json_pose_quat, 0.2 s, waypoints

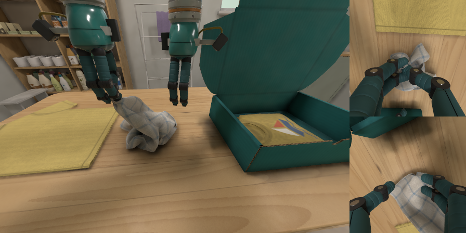R 476 -56 111, 1 -1 -100, -95 32 -1, 44, tips 0 -31 145, 12 30 147, -12 30 147. L 455 106 128, 0 0 -100, 100 0 0, 0, tips 0 -1 142, 12 -7 149, -12 -1 142. Base. Head -6 34. Camera 196 -9 236, 82 -8 -57, -10 -100 0
{"right": {"position": [0.476, -0.056, 0.111], "rotation": [0.001, -0.582, 0.813, -0.007], "gripper": 0.044, "thumb": [0.000, -0.031, 0.145], "index": [0.012, 0.030, 0.147], "middle": [-0.012, 0.030, 0.147]}, "left": {"position": [0.455, 0.106, 0.128], "rotation": [0.003, -0.707, -0.707, -0.001], "gripper": 0.000, "thumb": [0.000, -0.001, 0.142], "index": [0.012, -0.007, 0.149], "middle": [-0.012, -0.001, 0.142]}, "base": [0.000, 0.000, 0.000], "head": [-0.099, 0.601]}

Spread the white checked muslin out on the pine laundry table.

{"right": {"position": [0.492, -0.043, 0.108], "rotation": [0.001, -0.553, 0.833, -0.007]}, "left": {"rotation": [0.003, -0.707, -0.707, 0.000], "thumb": [0.000, -0.025, 0.125], "index": [0.012, 0.022, 0.131], "middle": [-0.012, 0.012, 0.134]}}
